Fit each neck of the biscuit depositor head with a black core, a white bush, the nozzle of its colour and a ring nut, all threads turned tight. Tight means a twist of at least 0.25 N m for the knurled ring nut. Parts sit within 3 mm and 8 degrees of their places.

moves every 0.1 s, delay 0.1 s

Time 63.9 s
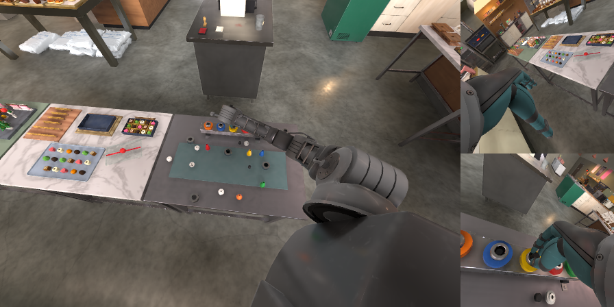C562 R502682400499600501541499591013t515532624i524559625m506562625r490543556e569631326 L378596220499600500587500451096t515512623i521394624m504394625r487393622e425599137 E440562

Rt500493500i500509500m500507500r500499505
Rr500499506
Ri499501500r500499506
Rm501499500r500499505
hold
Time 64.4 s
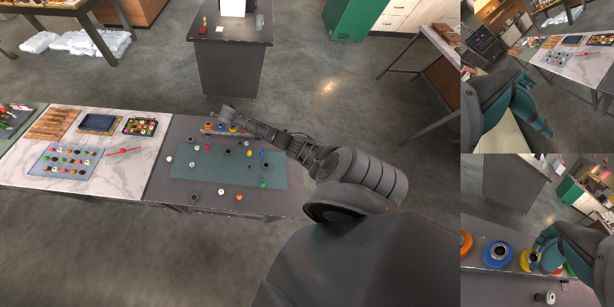C562 R502682400499600501541499591031t514524624i524569625m506570625r490541563e569631326 L378596220499600500587500451096t515512623i521394624m504394625r487393622e425599137 E440562

R500499500
R500498500
R500494500500498500500
R501490499500494499500e510494504
R503489496500484500500e524489505
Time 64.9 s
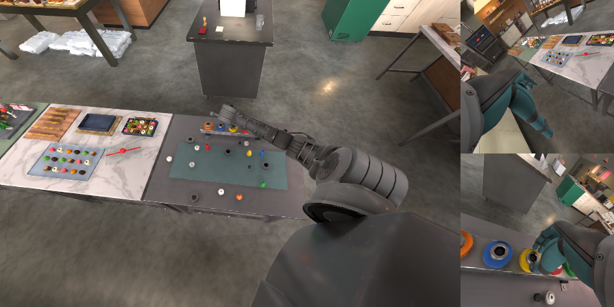C562 R502681400499600501540499592031t514524624i524570625m507569625r490540566e570631326 L378596220499600500587500451096t515512623i521394624m504394625r487393622e425599137 E440562

R505491494500474500500
R506495492500468500500
R505498492500466500500
R505499492500466501500
R505500492500466501500
